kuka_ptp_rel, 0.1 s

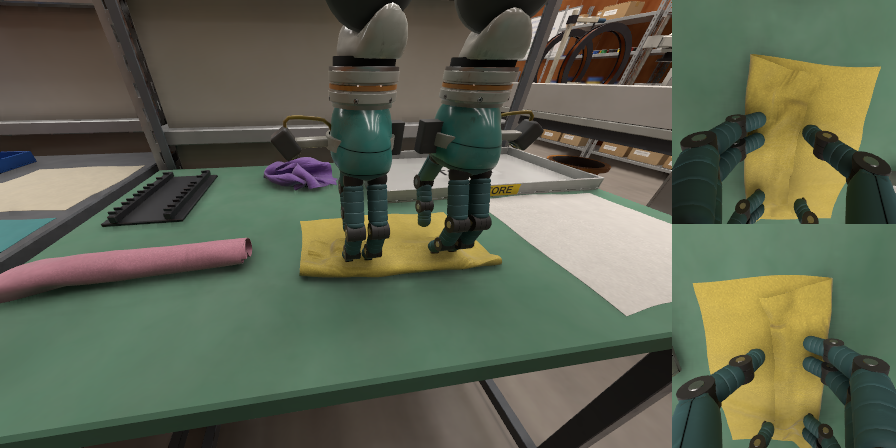R joints 92 61 -92 109 88 -69 -112, 439 -180 34, 5 0 -100, -100 0 -5, 37, tips 0 -28 146, 12 27 147, -12 26 147. L joints 107 20 -98 81 -79 67 80, 439 -72 33, 4 0 -100, 100 1 4, 36, tips 0 27 146, 12 -26 147, -12 -27 146. Torso joints 483. Base. Head -9 31. Camera 197 -13 201, 84 -13 -52, -15 -99 0

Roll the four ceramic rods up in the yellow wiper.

R: PTP_REL {A1 0.01, A2 0.07, A3 0.39, A4 -1.98, A5 1.43, A6 -0.54, A7 -2.36}
R: GRIP(19.9)
R: SET_thumb({thumb_x 0.0, thumb_y 3.5, thumb_z 0.5})
R: SET_index({index_x 0.0, index_y -3.4, index_z 0.4})
R: SET_middle({middle_x 0.0, middle_y -4.2, middle_z 0.5})
L: PTP_REL {A1 -0.39, A2 0.28, A3 0.51, A4 -1.88, A5 0.89, A6 0.79, A7 -2.59}
L: GRIP(24.5)
